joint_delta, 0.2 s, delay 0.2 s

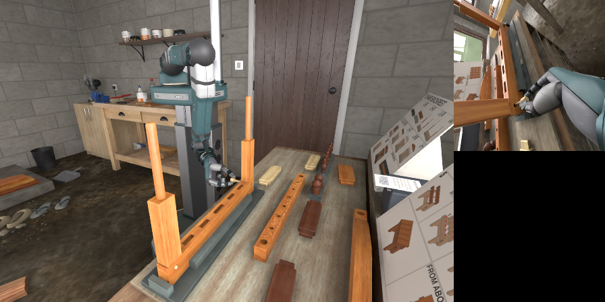R joints -59 81 115 -82 124, 298 443 835, 1 100 -3, 75 -2 -66, 2, tips 16 35 124, 16 60 125, 6 45 63. Torso joints 756. Base. Camera 904 786 1199, -81 -48 -34, -50 86 -2

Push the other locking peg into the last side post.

R493476501552531498t502512496i502489496m500500500 B500500500
